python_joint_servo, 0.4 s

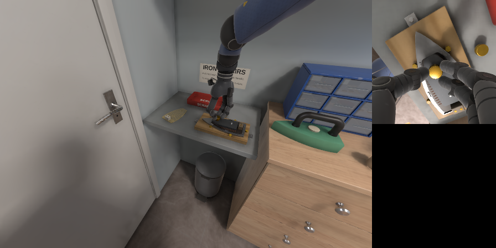R joints 144 5 -140 108 -34 40 -130, 699 29 933, 0 0 -100, 75 -66 0, 16, tips 0 -20 175, 15 19 177, -15 19 177. Torso joints 473. Base. Camera 138 23 1301, 75 23 -62, 28 -96 0
arm.servo_j([2.515, 0.084, -2.436, 1.887, -0.597, 0.697, -2.266])
arm.gripper.move(0.016)
arm.move_thumb(0.000, -0.020, 0.175)
arm.move_index(0.015, 0.019, 0.177)
arm.move_middle(-0.015, 0.019, 0.177)
torso.move(0.473)
base.move(0.000, 0.000, 0.000)

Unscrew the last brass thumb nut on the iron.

arm.servo_j([2.432, 0.157, -2.294, 1.865, -0.811, 0.665, -1.501])
arm.gripper.move(0.021)
arm.move_thumb(0.000, -0.023, 0.176)
arm.move_index(0.015, 0.022, 0.177)
arm.move_middle(-0.015, 0.022, 0.177)
